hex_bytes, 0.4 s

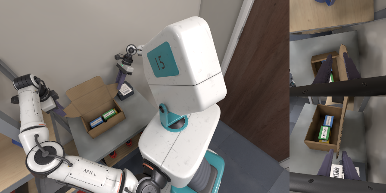R -259 593 667, -50 79 -35, -57 0 82, 26. L -517 527 433, -16 96 23, -55 -28 79, 34. Base. Camera 762, -9 73 68, 99 12 0

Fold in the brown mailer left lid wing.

8007F78017FB8007EFFFE7F88007FD800800800BC7800800800
